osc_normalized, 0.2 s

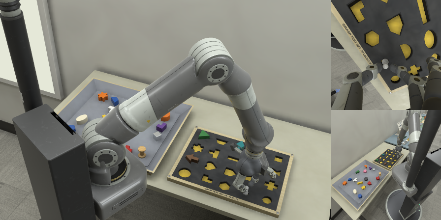R 538 -212 864, 4 0 -100, 100 -8 4, 19, tips 0 -22 176, 30 111 168, 0 20 178, -30 111 167. Base. Camera -369 -734 2042, 52 57 -64, 75 -66 2

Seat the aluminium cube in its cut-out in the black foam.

[-0.003, 0.002, 0.086, 0.000, 0.000, 0.000, 0.51, 0.000, -0.049, 0.003, 0.000, 0.047, -0.033, 0.000, 0.039, 0.000, 0.000, 0.050, -0.034, 0.000, 0.000, 0.000]
